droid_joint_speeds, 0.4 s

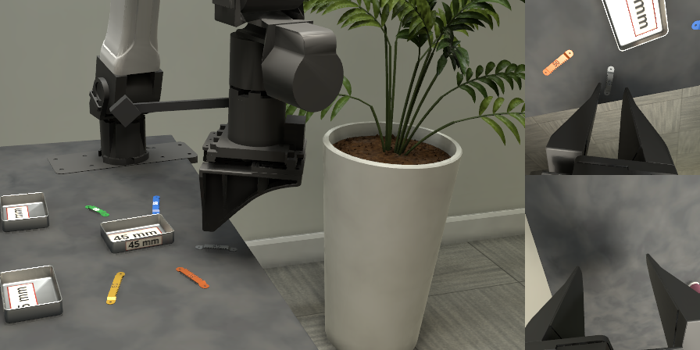R joints 0 25 75 81 87 -7, 397 -296 118, -1 4 -100, -12 99 5, 75. L joints -9 14 108 58 90 49, 356 312 38, 0 0 -100, -85 53 0, 27. Camera 1014 41 369, -83 42 -37, 43 90 4

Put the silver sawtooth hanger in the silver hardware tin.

[0.00, 0.00, 0.00, 0.00, 0.00, 0.00, 0.00, 0.00, 0.01, 0.05, -0.06, 0.00, 0.11, 0.64]
